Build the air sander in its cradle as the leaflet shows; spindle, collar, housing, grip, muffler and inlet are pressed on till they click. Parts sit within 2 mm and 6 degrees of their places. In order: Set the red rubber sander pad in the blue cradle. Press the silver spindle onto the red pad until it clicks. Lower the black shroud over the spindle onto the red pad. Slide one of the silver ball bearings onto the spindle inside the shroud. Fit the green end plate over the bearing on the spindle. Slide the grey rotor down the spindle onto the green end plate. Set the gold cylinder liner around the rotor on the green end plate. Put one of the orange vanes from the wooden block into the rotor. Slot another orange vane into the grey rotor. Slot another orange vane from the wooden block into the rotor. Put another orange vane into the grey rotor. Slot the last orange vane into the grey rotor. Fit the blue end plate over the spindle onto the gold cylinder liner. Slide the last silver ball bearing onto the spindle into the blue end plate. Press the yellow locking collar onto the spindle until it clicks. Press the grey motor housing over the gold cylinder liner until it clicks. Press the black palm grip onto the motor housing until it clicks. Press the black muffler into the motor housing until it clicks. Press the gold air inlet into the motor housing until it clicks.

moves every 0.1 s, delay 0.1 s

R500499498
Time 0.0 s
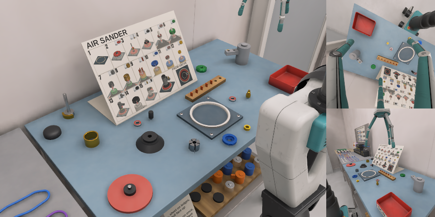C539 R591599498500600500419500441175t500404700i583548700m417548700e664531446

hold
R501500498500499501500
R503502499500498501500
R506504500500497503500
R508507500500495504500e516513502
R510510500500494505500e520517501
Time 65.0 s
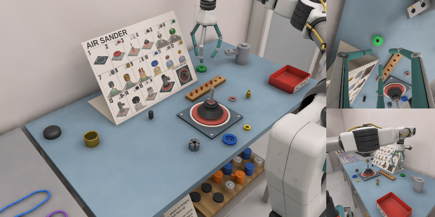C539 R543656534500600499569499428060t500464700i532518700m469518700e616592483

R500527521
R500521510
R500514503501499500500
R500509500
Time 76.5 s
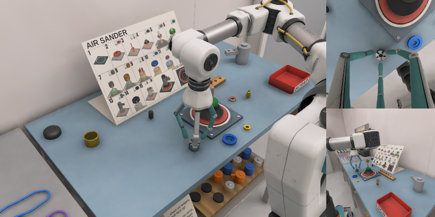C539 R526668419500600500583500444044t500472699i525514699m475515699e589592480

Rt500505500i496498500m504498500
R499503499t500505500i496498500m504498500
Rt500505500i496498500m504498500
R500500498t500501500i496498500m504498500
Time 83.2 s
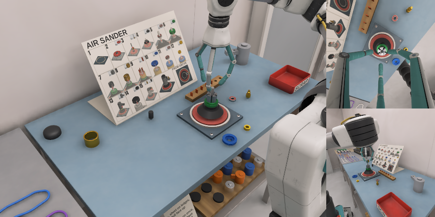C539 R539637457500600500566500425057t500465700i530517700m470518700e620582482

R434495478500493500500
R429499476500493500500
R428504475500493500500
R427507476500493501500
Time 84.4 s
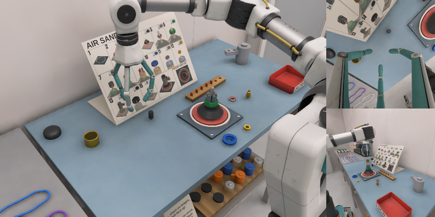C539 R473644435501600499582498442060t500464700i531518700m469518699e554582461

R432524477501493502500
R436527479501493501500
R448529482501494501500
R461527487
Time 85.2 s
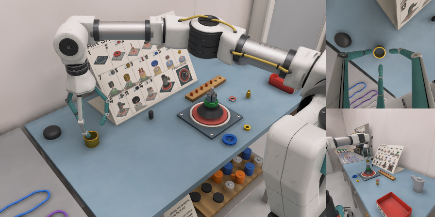C539 R443660425501600500587499451060t500464700i531518700m469518699e532590438

R500506499
R501504499
R501502499
hold
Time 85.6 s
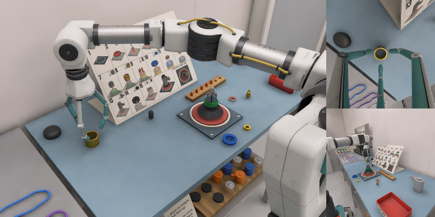C539 R443662425500600500587500452060t500464700i531518700m469518699e532591438

hold
hold
R500504499
R500509499
R500514499
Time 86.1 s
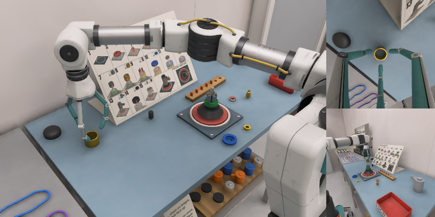C539 R443663425500600500587500452060t500464700i531518699m469518699e532592438

R500516499t500503500i498498500m502499500
R500514499t500505500i496497500m504497500
R500512499t500505500
Rt500505500i495498500m504497500
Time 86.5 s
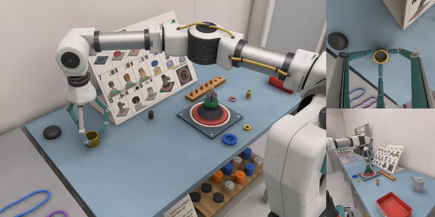C539 R443668425500600500587500452052t500468700i528516700m472516700e532595438

R501503499t500505500i495498500m505498500
Rt500505500i495498500m505498500
Rt500505500i500499500m501500500
Rt500504499i495497499m505497499
Rt500505498i492496498m508496498
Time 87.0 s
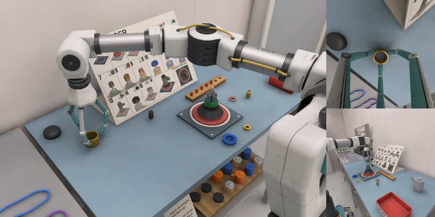C539 R443669425500600500587500452044t500473699i525514700m474514700e532595438

Rm508495498
Rt500506499i491495498m509495498
R501497499
R502489499
R506478501
R519465504500498500500
R535456509500496500500
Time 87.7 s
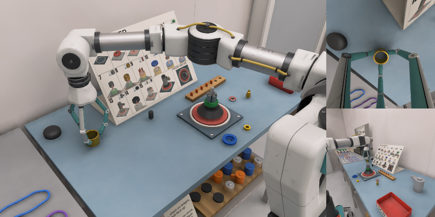C539 R445664426500600500588500452044t500473700i525514700m474514700e533592441

R549455513499495500500
R559457517499494500500
R565462519499494500500
R568466519500493499500i491497498
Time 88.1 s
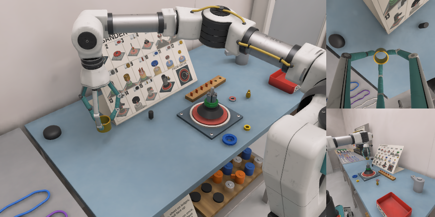C539 R459652430499600500590501456043t500473700i525514700m474514700e547585456

R570470519500493499500
R570473519500493499500
R571475520500493499500e563489534
R571477520500493499500e564491530
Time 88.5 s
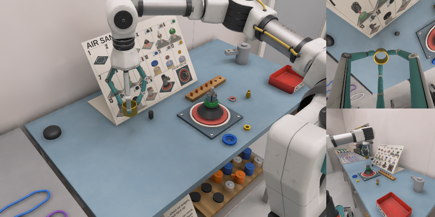C539 R480643437499600500593501463044t500474700i524515700m474514700e567581469

R571478520499493499500e565492526
R571480520499493498500
R572481520499493498500
R572483520500493499500
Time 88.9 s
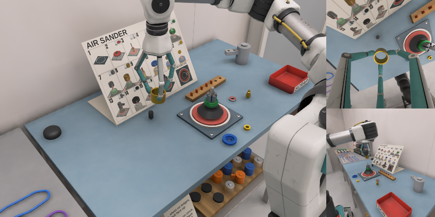C539 R503637445499600500596501471044t500474700i524515700m474514700e588578478

R573485520500493499500i492495498m510497498
R573488520500493499500
R570492519500493499500
R565497518500493499500
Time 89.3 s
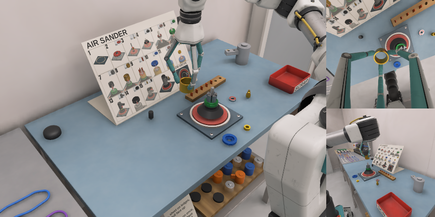C539 R526632452499600500598501478044t500474699i525515700m475515700e611580482

R551504513
R535510508500496499500
R518514504
R507514501t500505499i491497498m509495498
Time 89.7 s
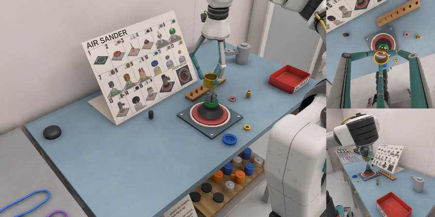C539 R542634457499600500599501484044t500474699i525515700m475515700e625584481

R502512499
R500509498500500499500e506503500
R500505498
R500502499
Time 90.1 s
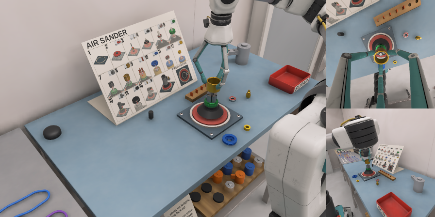C539 R543638458500600500599500484044t500474700i524515700m474515700e626585482

hold
hold
R500499498
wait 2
R499503499
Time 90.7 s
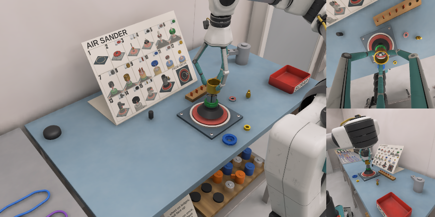C539 R543639458500600500599500484044t500474700i524515700m474515700e626585481

R498508499
R498511499
R498512499
R499514498
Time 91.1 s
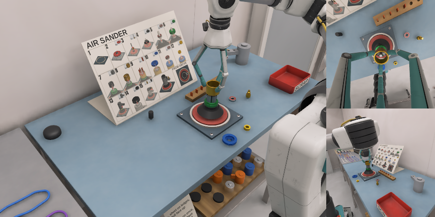C539 R543642458500600500599500484044t500474700i524515700m474515700e626586482

R500517498
R500517498
R500516499
R500512499
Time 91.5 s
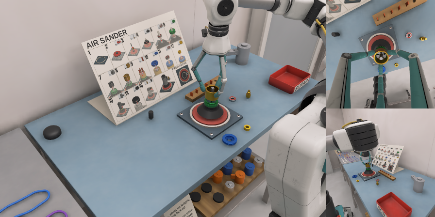C539 R542647458500600500599500485044t500474699i524515700m474515700e626589482

R500509499
hold
hold
hold
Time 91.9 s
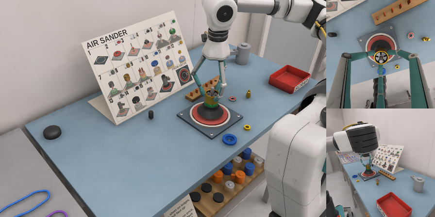C539 R543650458500600500599500484044t500474699i524515700m474515700e627590482

R500500498t500503499i493497498m507497498
Rt500501500i498499500m502499500
Rt500499500i501500500m499500500
Rt500499500i501501500m499501500
Rt500498500i501501500m498501500
Rt500497500i502501500m498501500
Rt500494500i503502500m497502500
Ri503501500m499501500
Rt500497500i501500500
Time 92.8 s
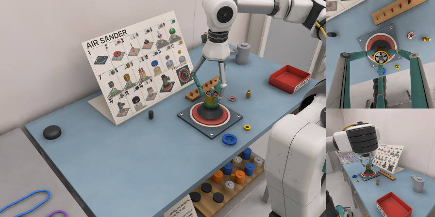C539 R543651458500600500599500484054t500467700i529517700m471517700e627590482

hold
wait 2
R500489499
R499478499
R499465499
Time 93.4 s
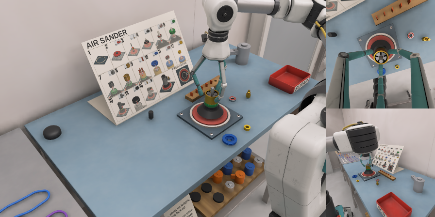C539 R543649458500600500599500484054t500466700i529517700m471517700e626589482

R499458500500499500500t500503500i497498500m503498500
R496461506500497500500t500509500i492495500m508495500e497483498
R492469514500493500500t500512500i489493500m511493500
R485486528501487500500t500512500i489493500m511493500
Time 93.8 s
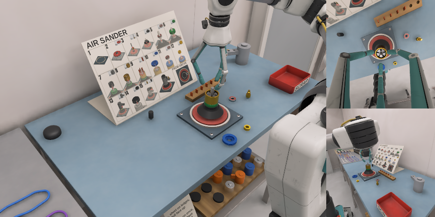C539 R541636461500600500599500489033t500477700i520511700m480512700e625584482

R480503539501482500500t500503499i498499499m502499499
R477521547500479500500t500511497i486492495m514492495
R477534548500479500500t500502500i497499500m503499500
R479544544501481500500t500502501i498499501m502499501
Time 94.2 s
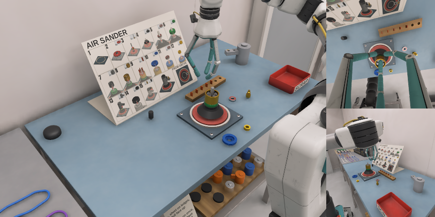C539 R535641473500600499600500508012t500486698i510506697m490506697e621587482

R482549537501483500500t500499501i501501501m499501501
R487545527501488500500t500515495i482489492m518489492
R492538517501492501500t500501500i500500501m501500500
R496528508t500504499i495497499m505497499
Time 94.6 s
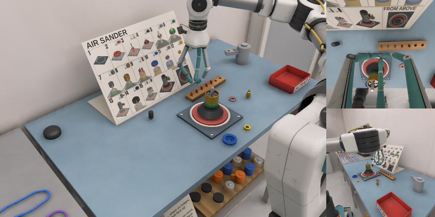C539 R530655484501600499597499523000t500492697i505502696m495502696e617593483

R498520502501498501500t500494503i508505504m493505504
R499513500
R499509499e502502500
R500505499i502501500
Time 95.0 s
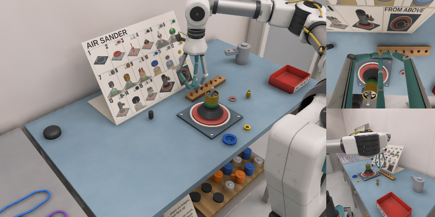C539 R529661485500600500597500525015t500486700i512507700m489507700e618596483

R500502498
hold
R500500498
hold
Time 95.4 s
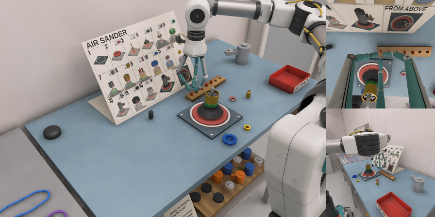C539 R529662485500600500597500525015t500486700i513507699m488507700e618595483

hold
R499504499
R499508499
R499512499
R499513498t500503500i498499500m503498500
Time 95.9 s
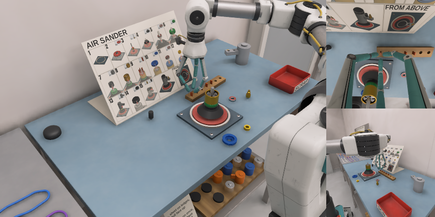C539 R529665485500600500597500525015t500486700i513507699m488507700e618596483

R499512498t500505500i496498500m505497500
R499510498t500505500
Rt500505500i496498500m505497500
R500502499t500505500i496498500m505497500
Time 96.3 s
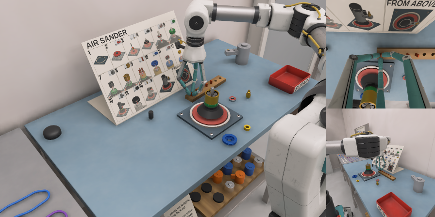C539 R529668485500600500597500525005t500492700i509505699m493504700e618598483

Rt500505500i496498500m505497500
Rt500502499i499499499m503498498
Rt500504498i495497498m506496497
hold
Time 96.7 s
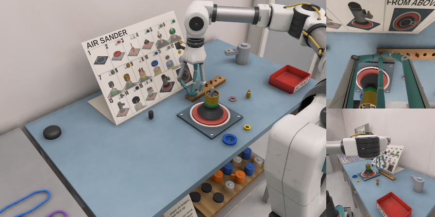C539 R529669485500600500597500525001t500494699i508504699m495503700e618598483

Ri495497498
hold
R500498499
R500491499
R500482498
R501469496500499500500
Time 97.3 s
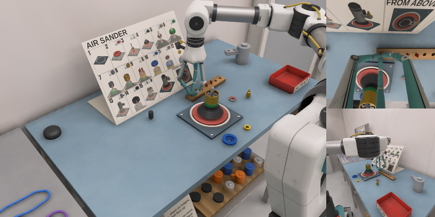C539 R529667485500600500597500525001t500494699i507504699m495503700e618597483

R504459492500498500500
R510450484500496500500
R516444475500493500500
R522444466500491499500
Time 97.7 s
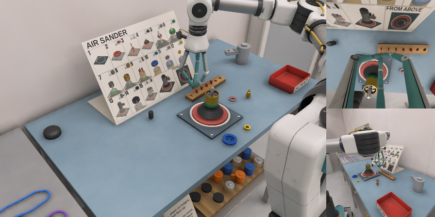C539 R531653481499600500596501528000t500494699i507504699m495503700e620592483

R526448460500489499500e519480496
R530454455500487499500e522481495
R532462452500486499500i495497498m505498498
R531474455500487499500
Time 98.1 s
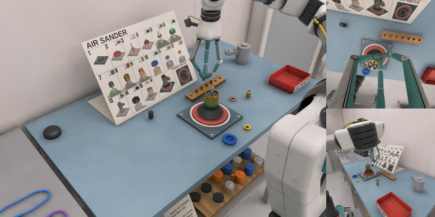C539 R542636466500600501590500543000t500494699i507504699m495503700e626586482

R526488461499489499500
R518502473499493499500
R510512483499496500500
R504515491
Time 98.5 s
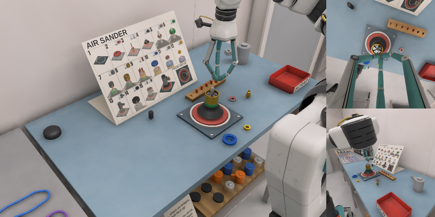C539 R548637458500600500587500550000t500494699i507504699m495503700e630586481

R502514496
R500511498
R500507498
R500505498
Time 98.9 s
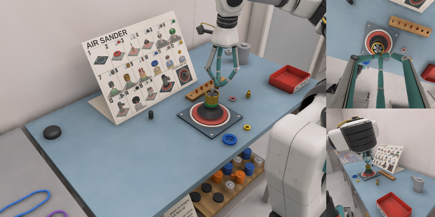C539 R548641458500600500587500550000t500494699i507504699m495503700e631588481

hold
R500501499
hold
hold
hold
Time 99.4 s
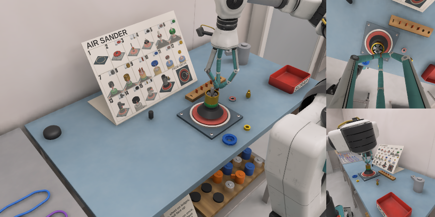C539 R548641458500600500587500550000t500494699i507504699m495503700e631588481

R498501493502499502500
R496503489503499503500
R496504489503499503500
R497504492502500502500
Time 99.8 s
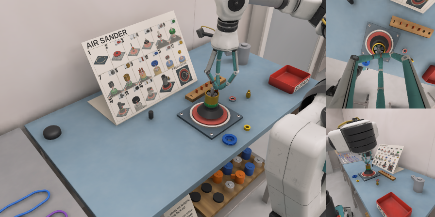C539 R547642456497600502586501551000t500494699i507504699m495503700e631588481

R499504496
R501504497
R502503497
R502503497
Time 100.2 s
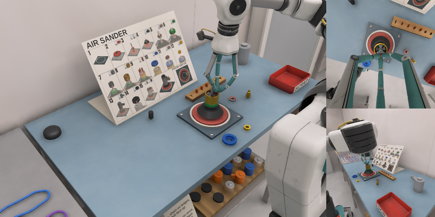C539 R547644455497600503586502551000t500494699i507504699m495503700e631589481

R501503498
R500504498
R499505499
R499506499
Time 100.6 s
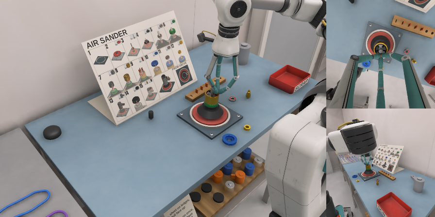C539 R547645455497600503586502551000t500494699i507504699m495503700e632589481

hold
hold
hold
hold
Rt500502499i496497498m504498498
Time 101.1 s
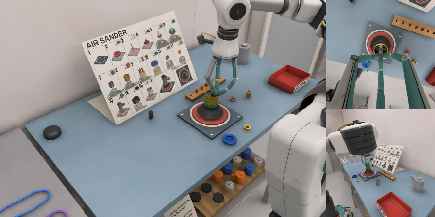C539 R547647455497600503586502551000t500494699i507504699m495503700e632590481

R500498498t500501500i499499500m501499500
Rt500499500i501500500m499500500
Rt500499500i501501500m499501500
Rt500498500i502501500m498501500
